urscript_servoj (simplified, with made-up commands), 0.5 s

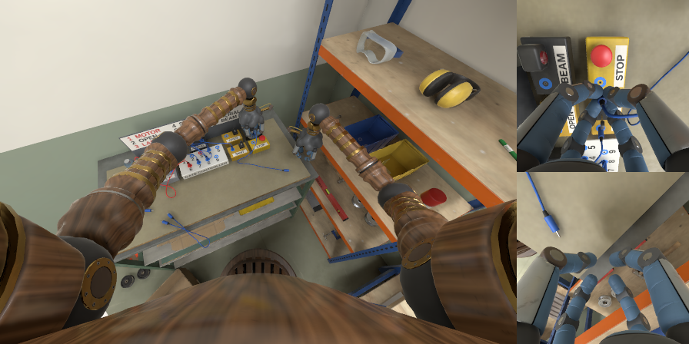R joints 49 44 -79 91 44 -99 103, 684 -249 99, 0 0 -100, 35 -94 0, 34, tips 0 -26 179, 27 0 179, 0 27 179, -26 0 179. L joints 13 57 -67 60 54 -90 109, 795 27 131, -4 -6 -100, -36 -93 7, 7, tips 0 13 179, 15 2 179, 0 -13 179, -11 -2 180. Torso joints 570. Base. Head 0 60. Camera 106 -1 918, 50 0 -87, 0 -100 0
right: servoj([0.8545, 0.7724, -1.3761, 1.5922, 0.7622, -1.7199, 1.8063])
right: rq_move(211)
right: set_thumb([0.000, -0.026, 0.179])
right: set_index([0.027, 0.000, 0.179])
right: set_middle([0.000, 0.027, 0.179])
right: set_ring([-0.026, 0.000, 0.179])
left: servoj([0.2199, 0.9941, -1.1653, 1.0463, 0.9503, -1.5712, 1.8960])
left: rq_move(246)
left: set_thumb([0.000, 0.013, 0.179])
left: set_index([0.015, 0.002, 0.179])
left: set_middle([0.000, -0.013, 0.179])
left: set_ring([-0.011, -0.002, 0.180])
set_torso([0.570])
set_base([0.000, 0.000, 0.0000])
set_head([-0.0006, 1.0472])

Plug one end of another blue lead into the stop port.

right: rq_move(212)
right: set_thumb([0.000, -0.026, 0.178])
left: servoj([0.2088, 0.9734, -1.1649, 1.0069, 0.9341, -1.5345, 1.8739])
left: rq_move(255)
left: set_thumb([0.000, -0.010, 0.164])
left: set_index([-0.019, 0.000, 0.156])
left: set_middle([0.000, 0.020, 0.156])
left: set_ring([0.022, 0.000, 0.155])
set_base([0.000, 0.000, -0.0001])
set_head([0.0014, 1.0476])
